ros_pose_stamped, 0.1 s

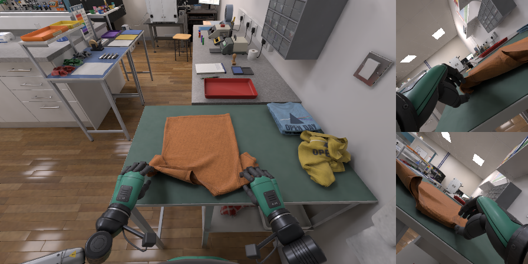R 346 -156 936, 68 18 -71, 69 19 70, 26, tips 15 26 124, 21 67 125, 4 67 125, -12 68 122, -28 70 109. L 363 165 940, 70 -11 -71, -70 11 -70, 27, tips 15 -26 124, 21 -68 125, 4 -68 125, -12 -68 122, -28 -70 109. Base. Head 0 44. Camera 93 0 1426, 70 0 -71, 0 -100 0
right_pose: {position: {x: 0.3460, y: -0.1556, z: 0.9360}, orientation: {x: 0.563, y: 0.735, z: 0.298, w: 0.232}}
right_gripper: {position: 0.0263}
right_thumb: {thumb_x: 0.0151, thumb_y: 0.0259, thumb_z: 0.1244}
right_index: {index_x: 0.0211, index_y: 0.0673, index_z: 0.1251}
right_middle: {middle_x: 0.0041, middle_y: 0.0671, middle_z: 0.1253}
right_ring: {ring_x: -0.0123, ring_y: 0.0679, ring_z: 0.1216}
right_little: {little_x: -0.0279, little_y: 0.0698, little_z: 0.1091}
left_pose: {position: {x: 0.3627, y: 0.1652, z: 0.9401}, orientation: {x: -0.601, y: 0.703, z: -0.291, w: 0.246}}
left_gripper: {position: 0.0270}
left_thumb: {thumb_x: 0.0153, thumb_y: -0.0260, thumb_z: 0.1243}
left_index: {index_x: 0.0214, index_y: -0.0682, index_z: 0.1249}
left_middle: {middle_x: 0.0040, middle_y: -0.0678, middle_z: 0.1252}
left_ring: {ring_x: -0.0125, ring_y: -0.0680, ring_z: 0.1217}
left_little: {little_x: -0.0276, little_y: -0.0703, little_z: 0.1090}
base: {forward: 0.0000, left: 0.0000, turn_left: 0.000}
head: {pan: -0.001, tilt: 0.767}

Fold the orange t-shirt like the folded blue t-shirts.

right_pose: {position: {x: 0.3440, y: -0.1575, z: 0.9378}, orientation: {x: 0.563, y: 0.735, z: 0.298, w: 0.233}}
right_gripper: {position: 0.0275}
right_thumb: {thumb_x: 0.0150, thumb_y: 0.0257, thumb_z: 0.1247}
right_index: {index_x: 0.0211, index_y: 0.0683, index_z: 0.1251}
right_middle: {middle_x: 0.0041, middle_y: 0.0680, middle_z: 0.1253}
right_ring: {ring_x: -0.0123, ring_y: 0.0689, ring_z: 0.1216}
right_little: {little_x: -0.0279, little_y: 0.0708, little_z: 0.1091}
left_pose: {position: {x: 0.3607, y: 0.1672, z: 0.9418}, orientation: {x: -0.601, y: 0.703, z: -0.291, w: 0.246}}
left_gripper: {position: 0.0272}
left_thumb: {thumb_x: 0.0153, thumb_y: -0.0250, thumb_z: 0.1243}
left_index: {index_x: 0.0214, index_y: -0.0684, index_z: 0.1248}
left_middle: {middle_x: 0.0040, middle_y: -0.0688, middle_z: 0.1252}
left_ring: {ring_x: -0.0124, ring_y: -0.0682, ring_z: 0.1220}
left_little: {little_x: -0.0275, little_y: -0.0703, little_z: 0.1090}
base: {forward: -0.0001, left: 0.0000, turn_left: 0.000}
